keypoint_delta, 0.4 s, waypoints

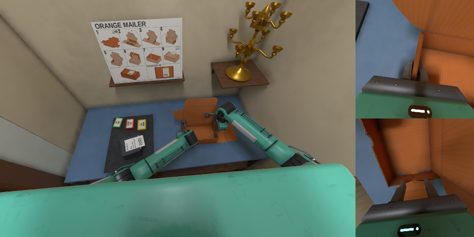R 254 759 445, -1 100 7, -11 -7 99, 50. L 31 814 429, -15 81 56, 99 10 13, 16. Base. Head -5 56. Camera 1702, 0 83 56, 100 0 0

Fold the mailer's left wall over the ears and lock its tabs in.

R503483495497496542505502463 L488501500510495504540501510 B501500500
